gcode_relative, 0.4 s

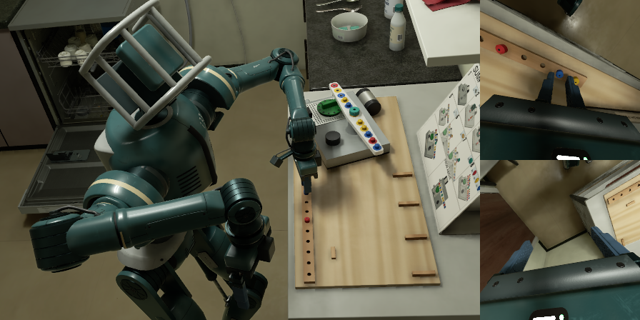R 382 -292 338, 0 0 -100, 0 100 0, 110. L 310 242 52, 0 0 -100, -51 86 1, 22. Base. Camera 709 -885 1236, -35 66 -66, 92 36 -13

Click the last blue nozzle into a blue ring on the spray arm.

T2 G91 G1 X0.6 Y-1.9 Z-4.4
